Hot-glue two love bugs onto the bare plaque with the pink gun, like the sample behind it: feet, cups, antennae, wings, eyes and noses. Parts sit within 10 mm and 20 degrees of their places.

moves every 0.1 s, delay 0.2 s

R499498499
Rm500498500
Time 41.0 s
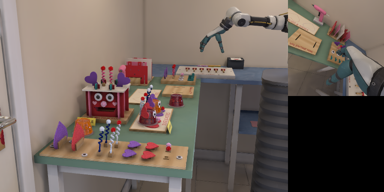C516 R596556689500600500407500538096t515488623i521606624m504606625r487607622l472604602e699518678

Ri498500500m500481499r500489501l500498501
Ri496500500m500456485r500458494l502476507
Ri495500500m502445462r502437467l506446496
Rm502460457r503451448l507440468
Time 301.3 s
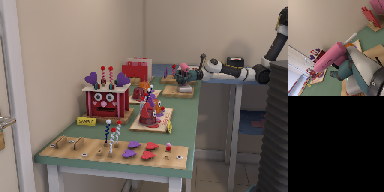C516 R546585643464507407407497536009t514515625i520539614m505538608r492526575l481525582e667588681

R500468512507498495500
R501468527513498490500
R500466541518500485500
R499467552522501482500
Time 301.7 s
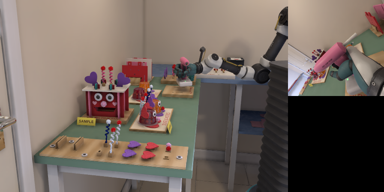C516 R545577645466512407406498534008t514515624i520539614m505538608r492526575l481525582e665587683

R499472554521502481500
R499479549520501483500
R500486540517500486500
R502493533515498488500
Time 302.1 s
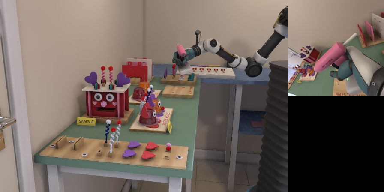C516 R545567663471541413407510535008t514515624i520539614m505538608r492526575l481525582e657579698

R503496529514497490500
R503499526513496491500
R503499521511497492500i500497496m501499495
R503499513507498495500
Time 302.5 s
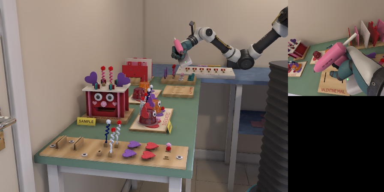C516 R545565679482563425409518537008t514515624i520539614m505538608r492526575l481525582e648568708

Ri500497496
Ri500498496
R501498498501500499500i500498496
Ri500498496
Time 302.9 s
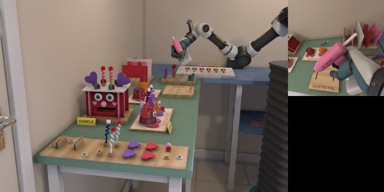C516 R546565684488570429409520536006t514515624i520536609m506537603r492526575l481525582e647566709

R501498499
hold
B502500501
B508501504
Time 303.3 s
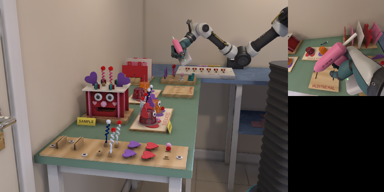C516 R546565684488570430409521536005t514515624i520533605m506537603r492526575l481525582e646566708

B516503508
B524505512
Ri500500498 B532507516
B539508519
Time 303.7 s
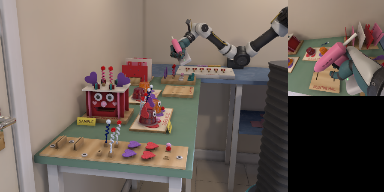C516 R542565681489570429409521535005t514514624i520533604m506537603r492526575l481525582e639566705

B544509522
B547510523
B548510524
B548510524
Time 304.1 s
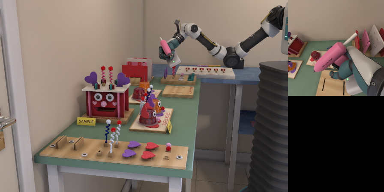C516 R526565668492570429407521530006t514514624i520533602m506537603r492526575l481525582e624566698

B546510524
B543509521
B538508519
B532506516
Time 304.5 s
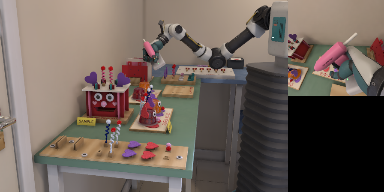C516 R504566648497570429405521524005t514515624i520533602m506537603r492526575l481525582e601566685

B524504512
B516503508
hold
hold
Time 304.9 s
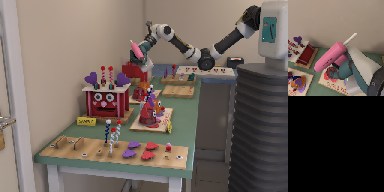C516 R490566634501570429404521520005t514515624i520533602m506537603r492526575l481525582e585566676

hold
hold
hold
hold
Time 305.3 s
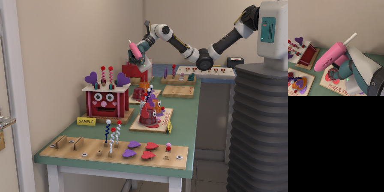C516 R490565633501570429404521519005t514515624i520533602m506537603r492526575l481525582e583566675

hold
hold
hold
hold
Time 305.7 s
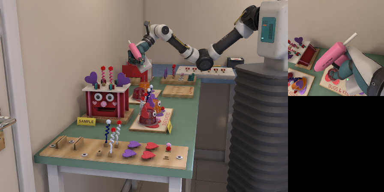C516 R489566632501570429404521519005t514515624i520533602m506537603r492526575l481525582e583566674

hold
R500506511504501494500
R498516523508502487500
R497525539514501482500
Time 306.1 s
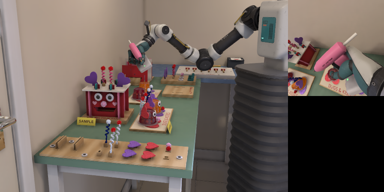C516 R489566632501570429404521519005t514515624i520533602m506537603r492526575l481525582e583566674

R495530548519499481500
R490531553525498483500
R486529551528498485500
R484528547527499488500
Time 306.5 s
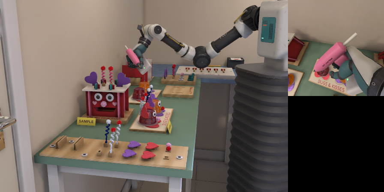C516 R488575646515578440410536524005t514515624i520533602m506537603r492526575l481525582e578562672

R486528543523500490500
R491526535518501493500
R495520526514500495500
R499511516509500498500
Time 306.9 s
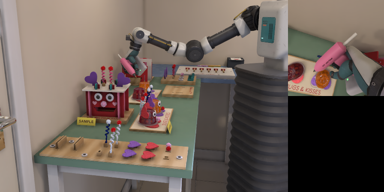C516 R482589667532590469417542537005t514515624i520533602m506537603r492526575l481525582e565549660

hold
hold
hold
R502498499501500500500
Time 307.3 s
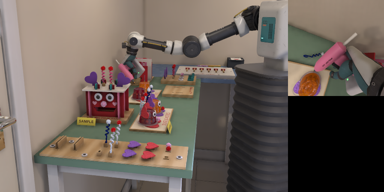C516 R481594673535591478418541540005t514515624i520533602m506537603r492526575l481525582e563547658

hold
hold
Ri499498494m500498493
hold
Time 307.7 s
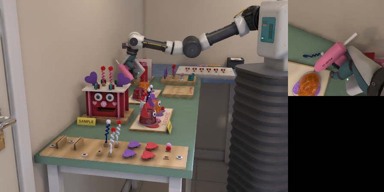C516 R481594673535591478418541541005t514515624i520533602m506537603r492526575l481525582e563547658

Ri500499495
Ri500499497
Ri500499495
Ri500499494m499499499
hold
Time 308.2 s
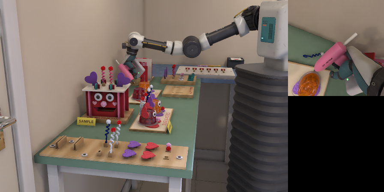C516 R481594673535591478418541541004t514515624i519532596m506535596r492526575l481525582e563547658

hold
Ri500498501m501500500
Ri499497502m501500501
Ri499496501m502500501
Ri499497498
Ri500498496
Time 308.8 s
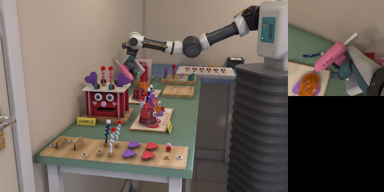C516 R481594673535591478418541541003t514515624i519531597m506534596r492526575l481525582e563547658

Ri501501496m499500499
hold
R502496499i500502499
Ri500502499m499500499
Ri500502499
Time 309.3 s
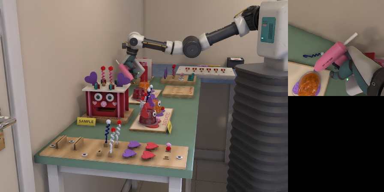C516 R481594673535591478418541541003t514515624i520531595m506535596r492526575l481525582e563547658

Ri500501498m499499499
Ri500498497
Ri499496496m500498500
R505498497500499500500
R510500493499498501500
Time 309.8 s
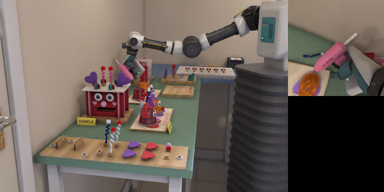C516 R481594673535591478418541541004t514515624i520534596m505534596r492526575l481525582e563547658

R513502491i500498499m501501499
R513502492499498501500i501497499m501502499
R511501494i501496498m501503499
R508500496i501496496m501502499
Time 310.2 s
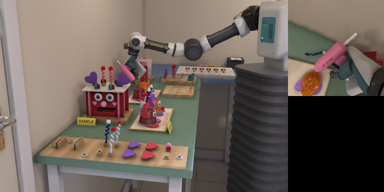C516 R483595671535591478417541539003t514515624i519532596m505534596r492526575l481525582e566552659

R506498498499500500500i500497495m500499500
Ri499498494
R502497500
hold
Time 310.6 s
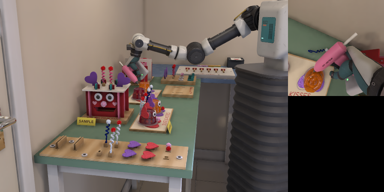C516 R486596669535591478417541538003t514515624i520530596m506536595r492526575l481525582e569555661

hold
Ri500500495m500497492
Ri499499494m500494488
Rm499494487
Rm498494487
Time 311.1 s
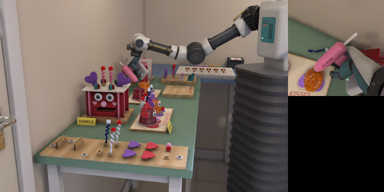C516 R486596670535591477417541537003t514515624i519531594m506534594r492526575l481525582e569555661

Rt500501500m497495487
hold
Ri500500496
hold
hold
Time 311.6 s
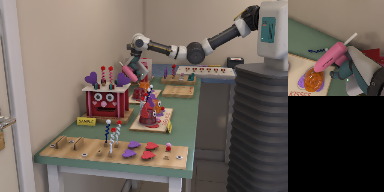C516 R486596670535591477417541538003t513515624i519532590m504533589r492526574l481524581e569555661

Ri501500494m501498493
Ri500498493m502496489
hold
hold
hold
Ri500499496
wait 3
R501498501
R500499504
R499500507
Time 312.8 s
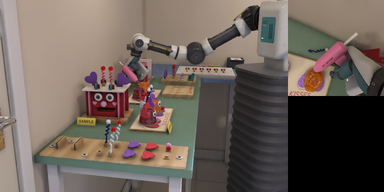C516 R486596670535591477417541537003t514515624i519531588m506533588r492526574l481524581e569555661

R499502508
R500502506
hold
R502499498
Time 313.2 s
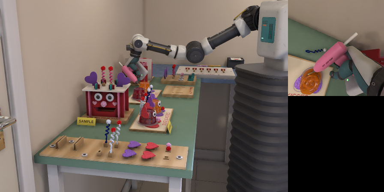C516 R485597672535591477417541537003t514515624i519531588m506533588r492526574l481524581e568554662

R501501495
R501502493501500500500
hold
hold
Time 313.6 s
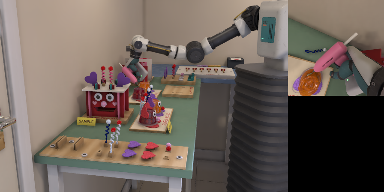C516 R485598672535591477417541537003t514515624i519531588m506533588r492526574l481524581e568554661

hold
Ri500501506m500502508
Rm500505510
Ri500501506m500508512
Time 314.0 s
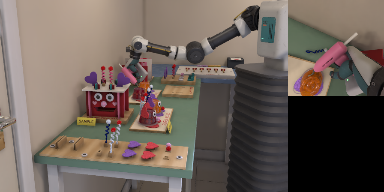C516 R485599671535591477417541538003t514515624i519532590m506534590r492526574l481524581e568555661

Ri500500505m500506510
Rm500500505
Ri500499503m500496501
Ri500500502m500496498
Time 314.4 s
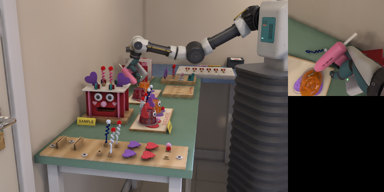C516 R485599671535591477417541538007t514515624i519533599m506541604r492526575l481525582e568555661

hold
hold
R493489500500500501500
R484480498498499503500
R481466485494496510500
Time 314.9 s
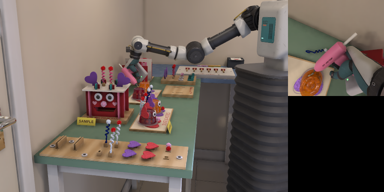C516 R485599671535591477417541538005t514515624i519533601m506537602r492526575l481525582e568555661

R486460468489493515500
R497460450482489519500
R508466438477486518500
R519473429473484518500
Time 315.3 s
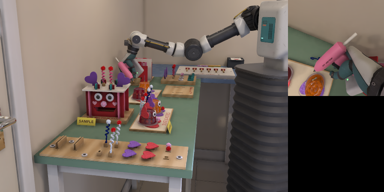C516 R478589666526592472411534531005t514515624i519533601m506537602r492526575l481525582e566552660

R530480425469487516500
R541485424465490515500
R555486424462493515500
R566486425461494515500
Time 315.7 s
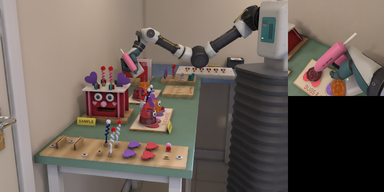C516 R484578636512581442401516503005t514515624i519533601m506537602r492526575l481525582e581567670

R576495431461493511500
R581507438461492507500
R577521452463495503500
R567530466466499500500
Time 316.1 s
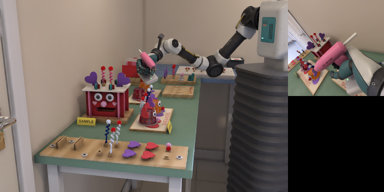C516 R505574611506551414400499492005t514515624i519533601m506537602r492526575l481525582e600577677

R544534482476501498500
R523533492487502499500
R507526498
R502518499
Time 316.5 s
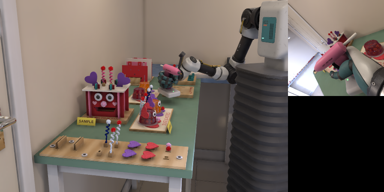C516 R530582597509511401401493491005t514515624i519533601m506537602r492526575l481525582e625586676

R501509500
hold
hold
hold
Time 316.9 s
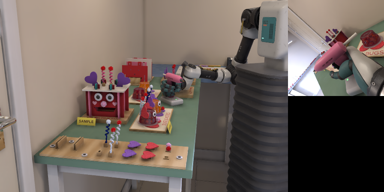C516 R531590596507507400401492492005t514515624i519533601m506537602r492526575l481525582e628587675

hold
Rr500500498l501499498
Rr500501500l500499500
R500500498t500498500i500502501m500502501r499502501l499501501
Rt500495500i500504502m500504501r499503501l499502501
Rt500487501i502521514m499519511r498511516l499515512
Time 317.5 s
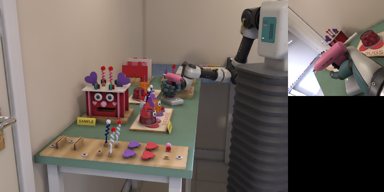C516 R532590597508507401401493492005t514515624i519533601m506537602r492526575l481525583e628587675

Rt502477499i502533521m498537518r495548541l498546527
R499497510t501477498i502535518m499540518r495554539l492558522
R498494531t503481495i500531508m500526509r498548522l497547508
R497491549t500496499i499524503m500518504r501519504l500520498
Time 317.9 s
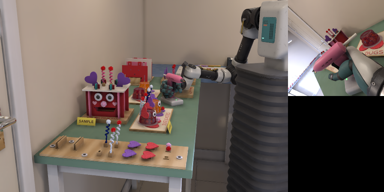C516 R532590596508507401401493492038t514501625i521553616m504556614r489541599l476543601e628587675

R497489557t500508502i499516501m500511502r501510501l500508498
R497490546t499514503i500509501r500506501l500505498
R498493525t499512501m500504500l500505498
hold
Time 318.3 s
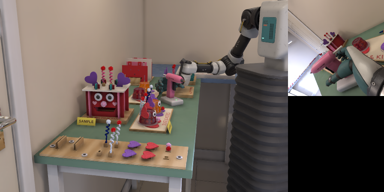C516 R531588612508508401401493492085t516489623i521588625m504588625r488587621l473589609e623574695

R500497497m500501500r500501500
Rt500501500r500501500l499504499
hold
hold
